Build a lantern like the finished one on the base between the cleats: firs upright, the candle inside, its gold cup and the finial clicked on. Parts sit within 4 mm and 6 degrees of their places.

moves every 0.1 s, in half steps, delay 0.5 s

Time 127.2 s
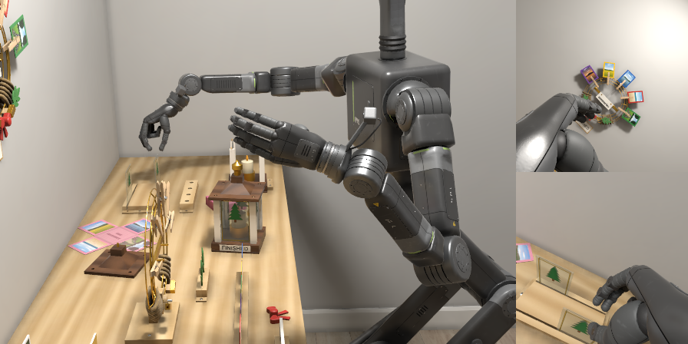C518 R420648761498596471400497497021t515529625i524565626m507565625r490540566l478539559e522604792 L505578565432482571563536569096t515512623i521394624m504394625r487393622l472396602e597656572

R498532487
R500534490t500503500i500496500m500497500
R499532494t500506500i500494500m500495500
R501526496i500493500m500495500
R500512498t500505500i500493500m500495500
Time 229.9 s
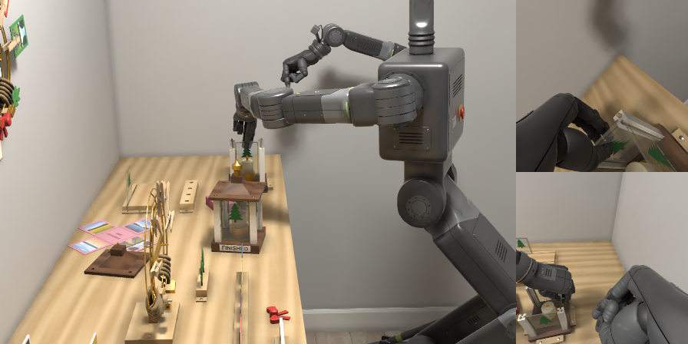C518 R525611805475586456412499548000t521544580i518547624m506543574r490540566l478539560e633595821 L490655786485599504494503400000t515461624i523447625m505448625r490457556l478458550e514601685

Lt500501500i500499500m500499500
Lt500501500i500499500m500499500
Lt500502500i500498500m500498500
Lt500502500i500497500m500497500
Lt500505500i500494500m500493500r500501501l500501501
Lt500506500i500493500m500491500r500501502l501503503
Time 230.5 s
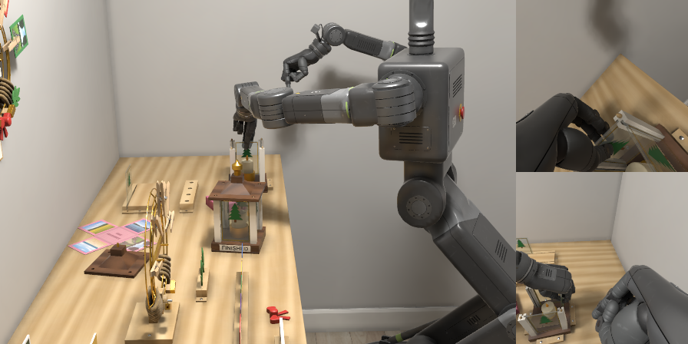C518 R525611805475586456412499547000t521544580i518547624m506543574r490540566l478539560e633595821 L490655786485599504494503400000t514461624i523446625m505448625r490457556l478458550e514601685

Lm501493500r500502506l500501504
Lt501503500r500501504l501502504
Ll501501505
Lr500502503
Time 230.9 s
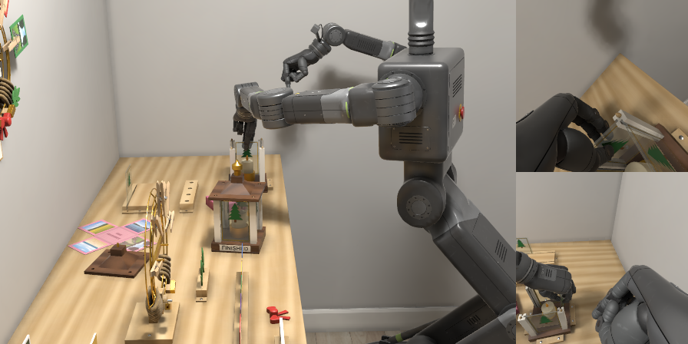C518 R525611805476586456412499547000t521544580i518547624m506543574r490540566l478539560e633595821 L490655786485599504494503400005t514464625i523444625m505445625r490457556l478458550e514601685

Lr500502503l500500503
Lr500501503
Ll500500501
Lr500500502l500500501
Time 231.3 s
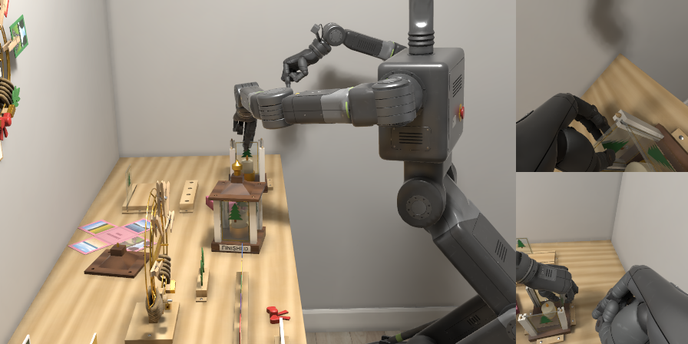C518 R525611805476586456412499547000t521544580i518547624m506543574r490540566l478539560e633595821 L490655786485599504494503400017t515469624i523437625m506437625r490459561l479461555e514601685

Lr500499501
L503496496r500499501
L503484496
L501468496
L500450492500498500500
L500438480500494498500t500502500i500498500m500498500
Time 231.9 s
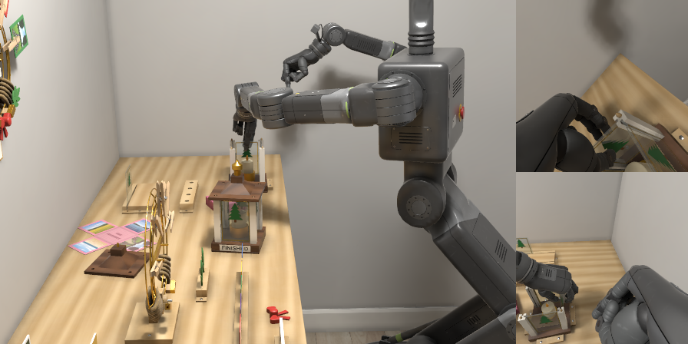C518 R525611805476586456412499547000t521544580i518547624m506543574r490540566l478539560e633595821 L490655786485599504494503400018t515470624i523437625m506437625r490461565l478461559e514601685

L498436451500486492500
L496442420501478486500t500502500i500497500m500497500e451462419
L493450401501470484500t500502500
L493456391502468482500t500502500i500497500m500498500
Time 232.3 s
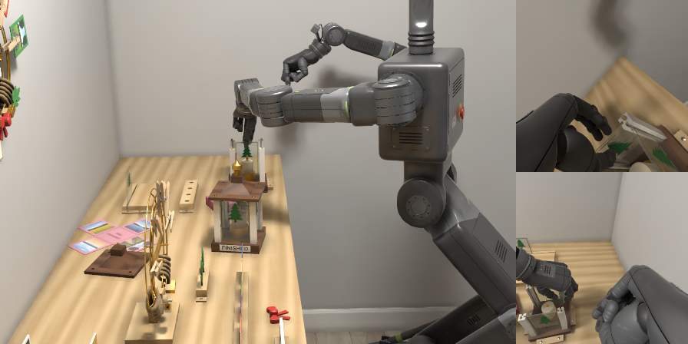C518 R525611805476586456412499547000t521544580i518547624m506543574r490540566l478539560e633595821 L490651785485599504495503400018t515470624i523437625m506437625r490460566l478461559e514600685

L495462391502468480500t500502500m500498500
L495466391502466480500t500502500i500498500m500498500
L495472391504466480500t500502500m500498500e485484391
L494474389506466481500t500502500i500498500m500498500
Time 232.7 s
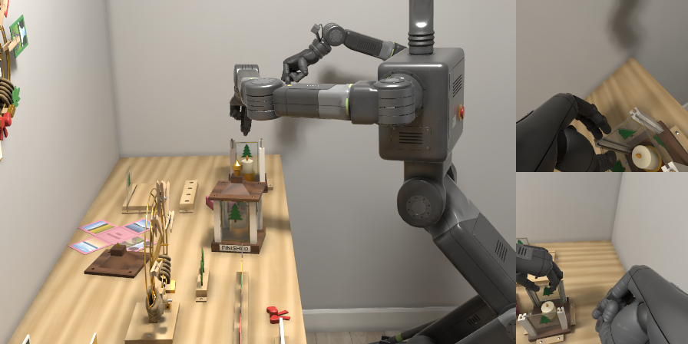C518 R525611805476586456412499547000t521544580i518547624m506543574r490540566l478539560e633595821 L489638773491600503507503400022t515472625i523435625m506434625r490460566l478461559e506592673

L494476389506466483500t500502500
L494476387507468483500t500502500i500498500m500498500
L494478387509468484500
L494480387509466484500t500502500i500498500m500498500e529498387
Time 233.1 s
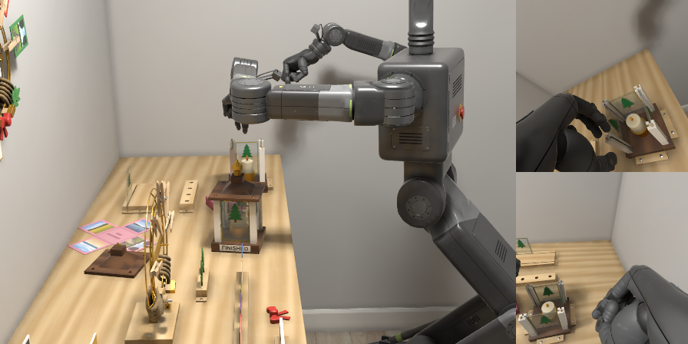C518 R525611805476586456412499547000t521544580i518547624m506543574r490540566l478539560e633595821 L489631750504600504532503405027t515474624i523432625m506432625r490460566l478461559e499588649

L496482389509466484500e539494389
L496482389511468484500t500502500i500498500m500498500
L496486387513468486500
L496488387513468486500t500502500i500498500m500498500
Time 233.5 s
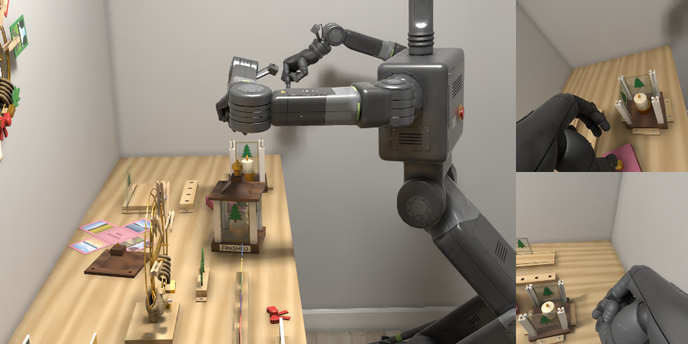C518 R525611805475586456412499547000t521544580i518547624m506543574r490540566l478539560e633595821 L488625727514598513555503417032t515476624i523430625m506430625r490460566l478461559e499586625

L496486387513466488500
L496486389515466489500t500503500i500498500m500498500
L498488389514468491500
L498492389514468491500t501503500i500498500m500498500
